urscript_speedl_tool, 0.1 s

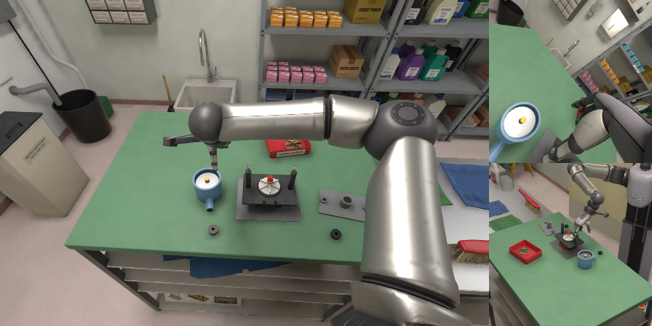R -69 443 432, 0 100 -1, 8 1 100, 60, tips 12 -11 103, 13 87 104, 6 36 62, -8 34 55. Base. Head -22 48. Camera 619, 0 74 67, 100 0 0

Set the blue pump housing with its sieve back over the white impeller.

speedl(in_tool([0.088, -0.002, 0.123, 0.00, -0.01, 0.19]), a=5)
rq_move(67)
set_thumb([0.000, 0.000, 0.000])
set_index([0.000, 0.000, 0.000])
set_middle([0.000, 0.000, 0.000])
set_ring([0.000, 0.000, 0.000])
set_base([0.000, 0.000, 0.00])
set_head([0.00, 0.00])
